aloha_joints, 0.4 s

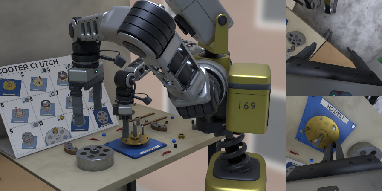R joints 94 51 -110 120 -96 74 -127, 367 -189 67, 0 0 -100, -29 96 0, 11. L joints -13 129 34 123 -50 82 -133, 319 248 297, 0 0 -100, 0 100 0, 110. Torso joints 432. Base. Camera -76 1138 618, 26 -92 -28, -96 -27 -1
[-0.232, 2.250, 0.596, 2.152, -0.868, 1.430, -2.325, 1.00, 1.646, 0.892, -1.915, 2.102, -1.678, 1.299, -2.222, 0.10, 0.432, 0.000, 0.000, 0.000]

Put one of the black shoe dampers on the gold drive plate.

[-0.232, 2.251, 0.596, 2.152, -0.868, 1.430, -2.325, 1.00, 1.634, 0.882, -1.918, 2.094, -1.689, 1.291, -2.219, 0.00, 0.432, 0.000, 0.000, 0.000]
